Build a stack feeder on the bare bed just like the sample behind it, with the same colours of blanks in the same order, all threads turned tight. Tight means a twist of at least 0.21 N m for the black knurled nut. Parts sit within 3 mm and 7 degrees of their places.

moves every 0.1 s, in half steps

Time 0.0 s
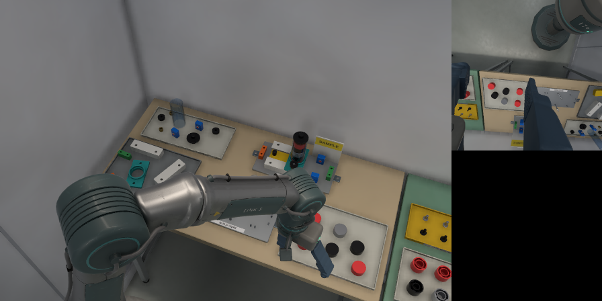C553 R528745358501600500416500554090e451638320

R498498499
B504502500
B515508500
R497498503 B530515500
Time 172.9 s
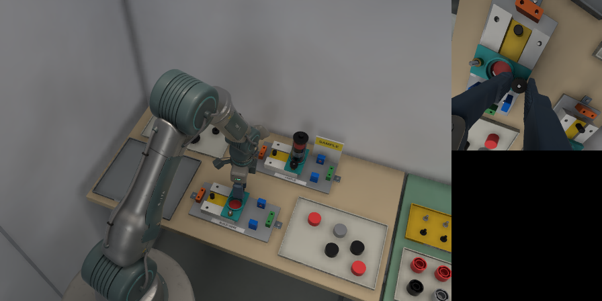C553 R503805441499600500530500595027e472661398

R510498491498620499500
R510498489498620499500
R507498488498620499500
R505498486498618499500
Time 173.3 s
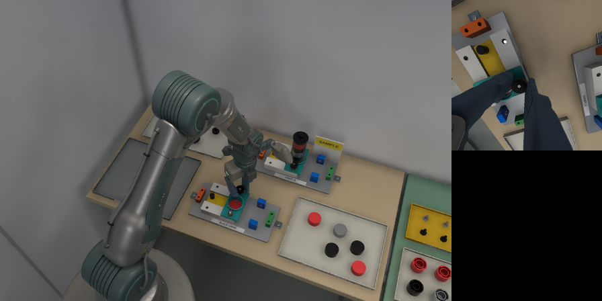C553 R505805440500600501591500541027e474661397

R502498485498614499500
R501498485498608499500
R497498488498590499500
R498498490498570500510
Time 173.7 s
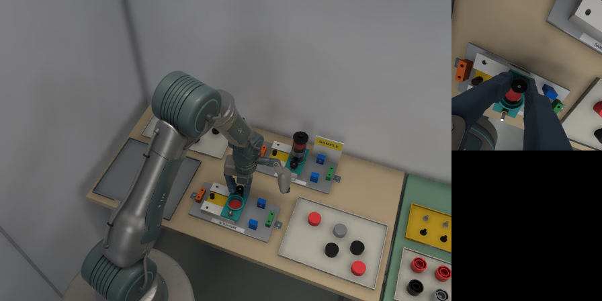C553 R505805437500600500596500473027e474660396

R497498495498540500508
hold
hold
hold
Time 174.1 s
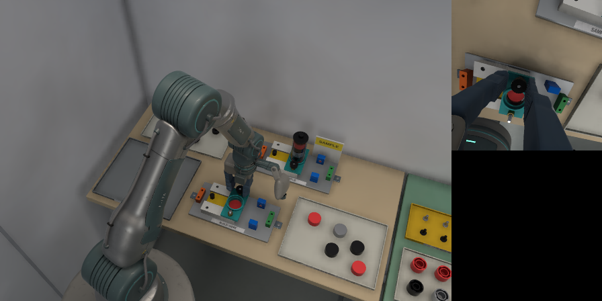C553 R505805437500600500592500462035e474660396

hold
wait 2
R502498501500466500500
R505498505500430500500
R503498512500402500500
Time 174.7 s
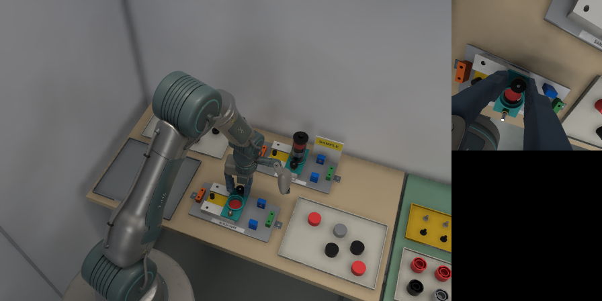C553 R506805437500600499599500484035e474661396

R499496515500388502500
R494496516502382501500
R491498515502380501500
R486498512502380500500
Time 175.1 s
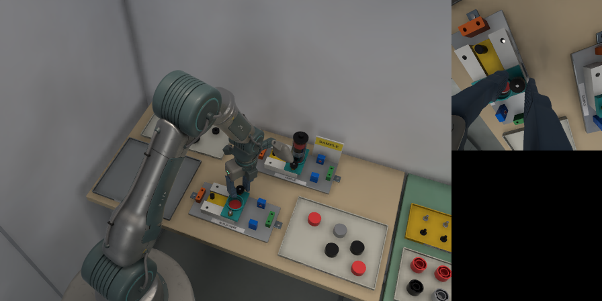C553 R506805440500600500586500551035e474661398

R485498508502380500500
R483498504500380502500
R482498502500380502500
R482498500500380502500
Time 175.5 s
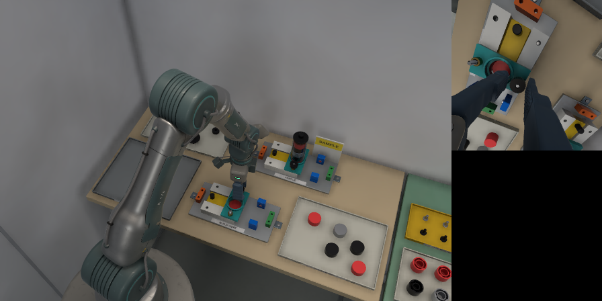C553 R502805442500600499509501600035e472661399

R483498496502380501500
R484496492500380502500
R487496489500380502500
R488498484500380502500
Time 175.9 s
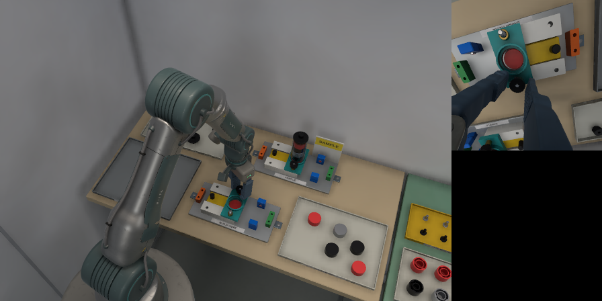C553 R499805441500600499431501573035e470660398

R490498484500380502500
R493498481500380502500
R496498483500380502500
R502498481500380502500
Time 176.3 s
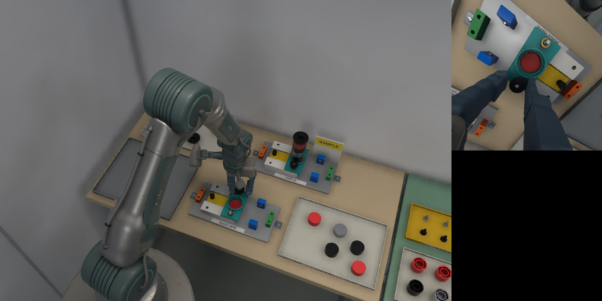C553 R498805438500600500400500497035e470659397

R504496483500380500500
R508498484500380500500
R509498485500380500500
R512498489500384500500
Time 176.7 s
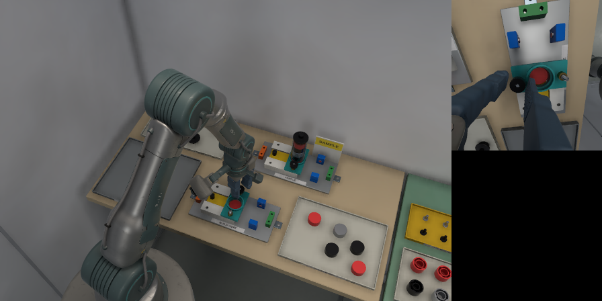C553 R499805435500600500436500423035e471658395

R513498493500392500500
R512498499500410500500
R509498502500432500465
R504496501500462500500
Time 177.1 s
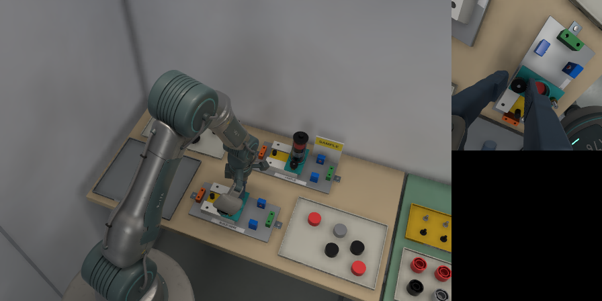C553 R502805435500600500495500400034e472659395

hold
R500498498500498498500
hold
hold
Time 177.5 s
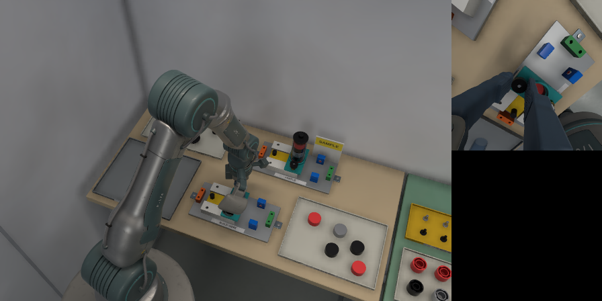C553 R502805435500600500502500400027e472659395

R496498499500534500500
R492498500500570500500
R488498501500598500500
R488498503500610500500
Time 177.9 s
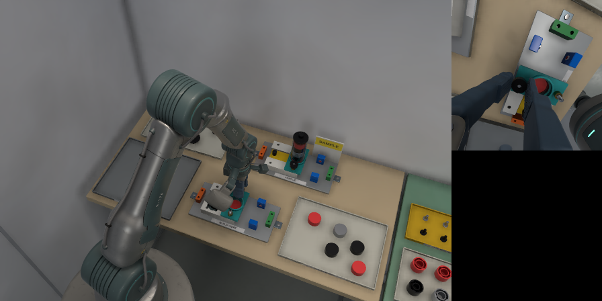C553 R501805435500600499462500407026e472659395

R489498507500616500500
R490498509500618500500
R492498510502618500500
R495498512502620500500
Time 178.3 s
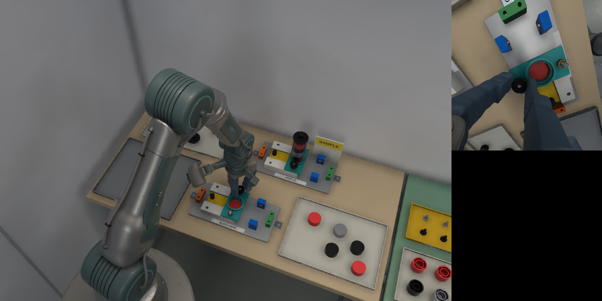C553 R499805437500600499406500465027e471659397

R499498511501620498500
R501498512501618498500
R502498510501618498500
R506498509501618498500
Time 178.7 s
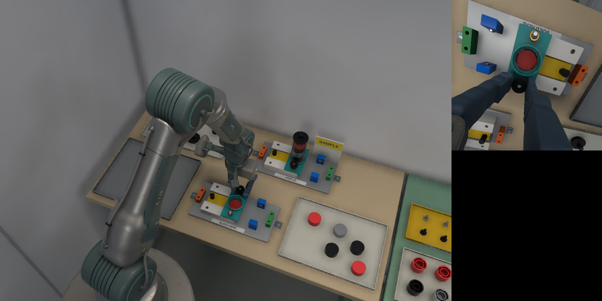C553 R499805440500600500411500546027e471660398

R508498508500620498500
R510498506500620498500
R511498503500618498500
R512498499499618496500
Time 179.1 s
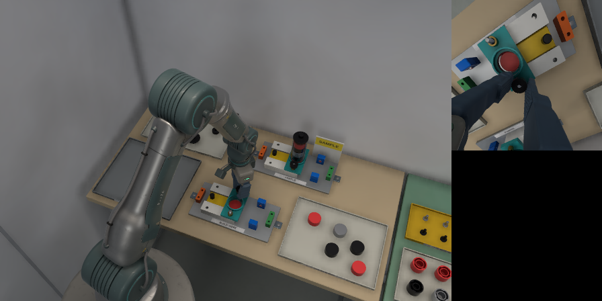C553 R501805441499600500474500597027e472661398

R511498495497616497500
R508498492497610497500
R506498490498596499500
R501498489498580499500
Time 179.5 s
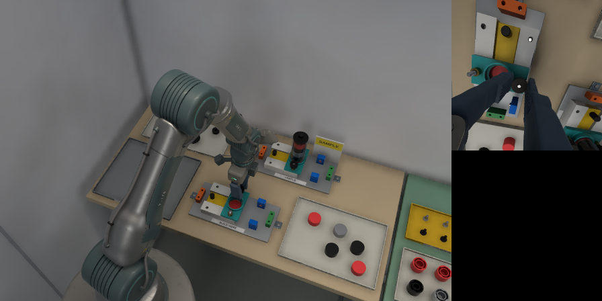C553 R504805441500600501548500588026e473661398

R500498490498562499500
R498498490498552499500
R498498490498548500500
R496498491498546500500
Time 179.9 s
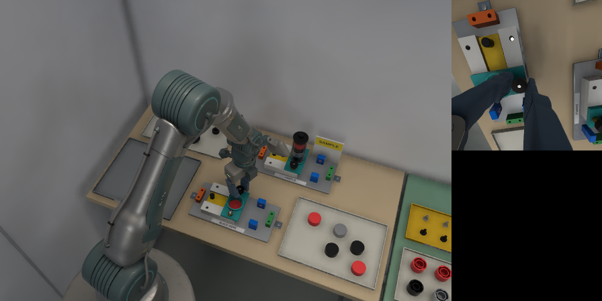C553 R505805440500600500578499562026e473661397

R496498491498546500500
R496498491498546500500
R496498491498548500500
R496498491498548500500
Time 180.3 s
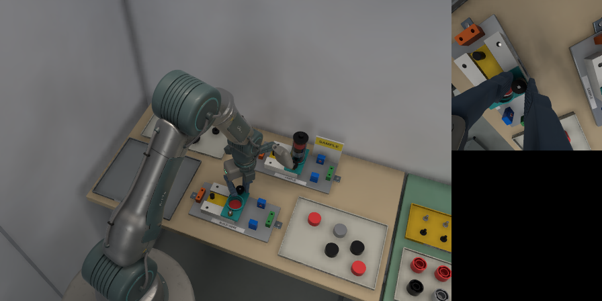C553 R505805440500600501594499535027e473661397

R493498489498548500500
R493498489498544500500
R494498491498528500500
R492498492499512502500
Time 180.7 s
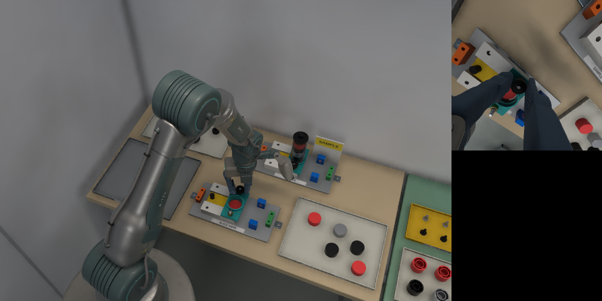C553 R505805439501600501600499507027e473661396

hold
hold
R492498494499514502500
R492498492499530502500
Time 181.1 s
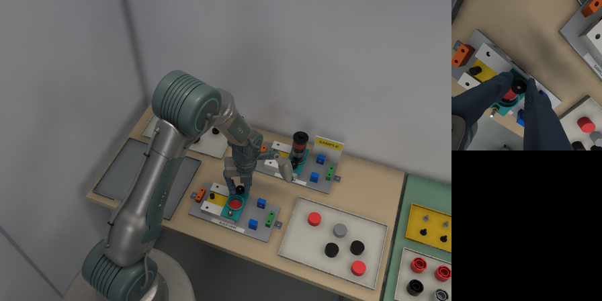C553 R505805439501600501600499503027e473660396

R492498492498538500500
R491498490498538500500
R492498492498538500500
R490498492499536502500
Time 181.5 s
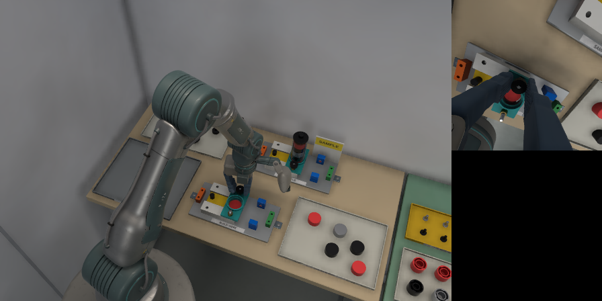C553 R505805438501600500597499477027e473660396

R491498496499524502500
hold
hold
R495498495500502500510
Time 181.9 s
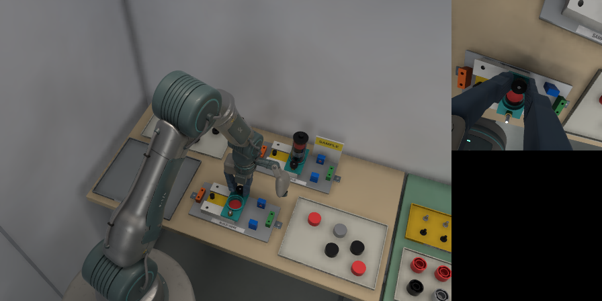C553 R505805437501600500594499467026e474660396

R497496495500502502507
R499494494
R499488496498498500500
R498470500500488500500
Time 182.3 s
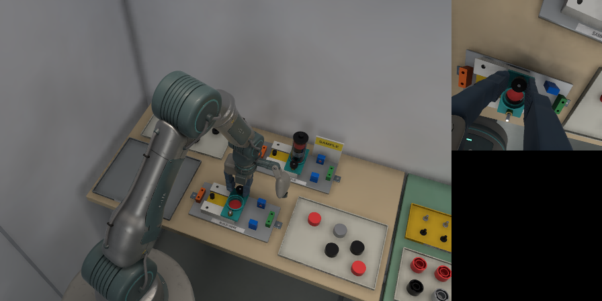C553 R505804437500600500594500466033e474660395

R496454507500474500500
R491450523500452500500
R482456537500432500500
R477470549500418500503
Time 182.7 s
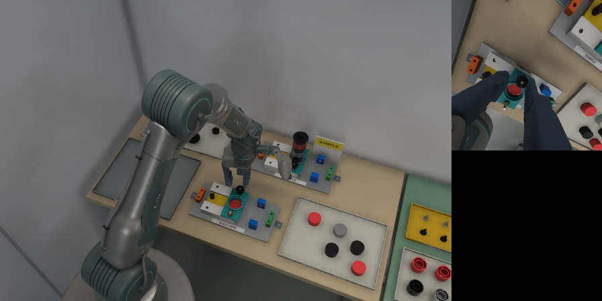C553 R504796441500600500600500496033e469656393

R476480553500414502500
R478488553500414502500
R479492550500416502500
R479492548502416501500
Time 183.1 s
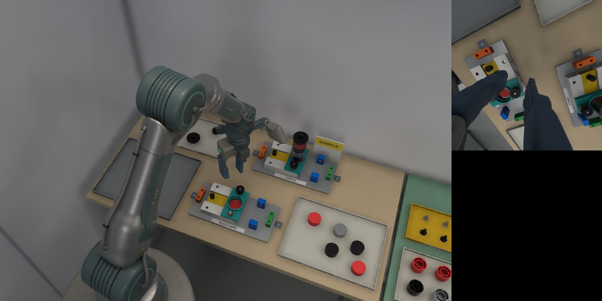C553 R500793452500600499584501554036e466658397

R477494549502416501500
R478496546502414500500
R478496546502414500500
R480496546502414501500
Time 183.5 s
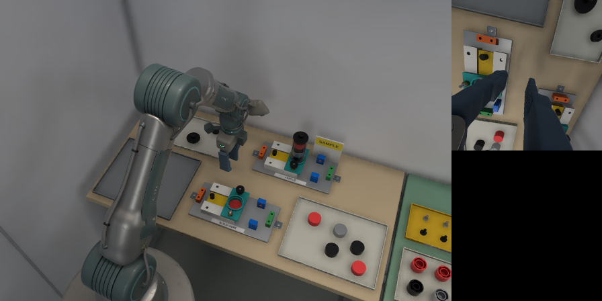C553 R495792462501600499539500592036e464660402

R480498546500416502500
R480498544500416502500
R480500544500416502500
R480498546502414501500
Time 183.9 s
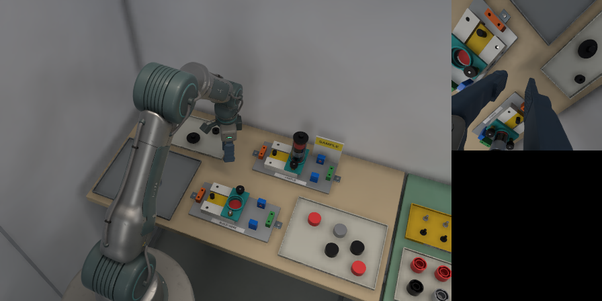C553 R491792471500600499480501598036e462664407

R479500548502414501500
R477500549502414501500
R479502550500416502500
R478504553500416502500
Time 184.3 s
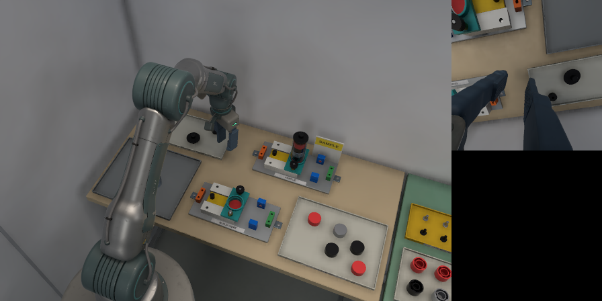C553 R487793482500600499428501570036e460668413

R477504555500416502500
R474506560502418501500
R471510567502426500500
R467520576502452500500
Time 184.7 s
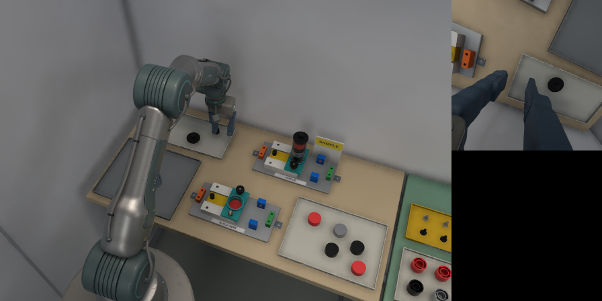C553 R482795494500600499402500520036e458676420

R465532583
R472550571
R479560550
R489556523
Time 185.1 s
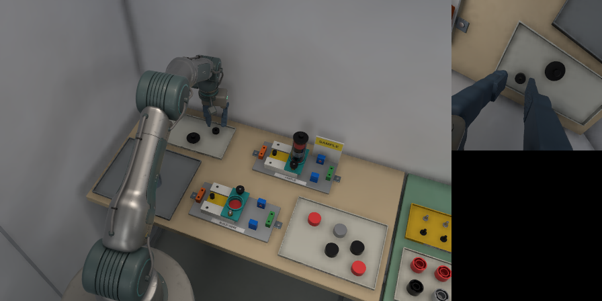C553 R476804509500600499401501511036e456690430

R496544507
R502524500
R501508498
hold
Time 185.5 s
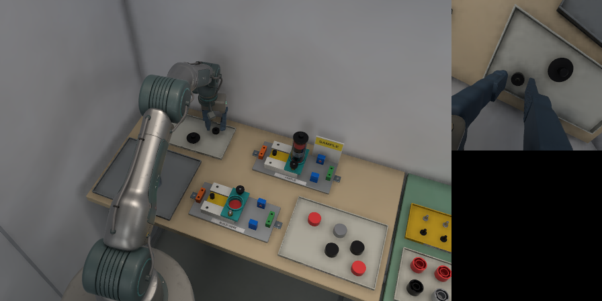C553 R476811510500600500401500512036e456694432

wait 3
R501496498
hold
hold
R501496496
hold
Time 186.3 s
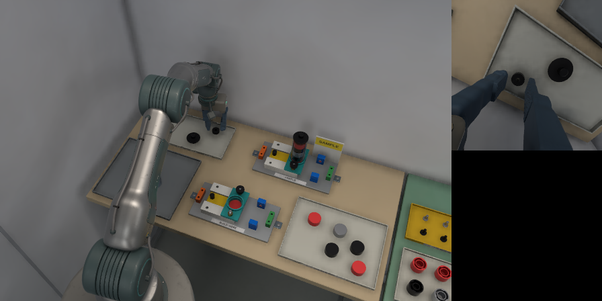C553 R476811510500600500401500512036e456694432

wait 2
R501498498
R501504498
R501508498
R501508498
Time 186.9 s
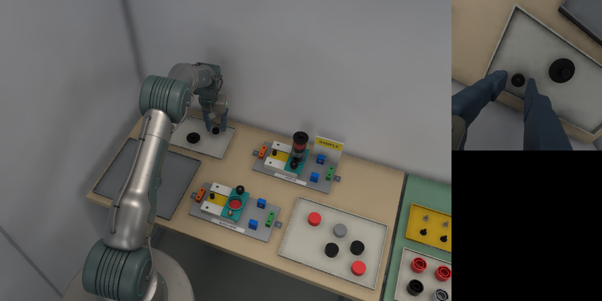C553 R476812510500600500401500512036e456695433

R501508498
R501508496
R501508496
R501508498
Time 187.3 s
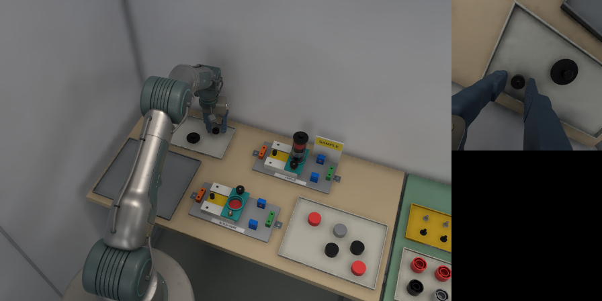C553 R476814510500600500401500512036e456696433

R501508498
R501508498
R501506496
R503508495
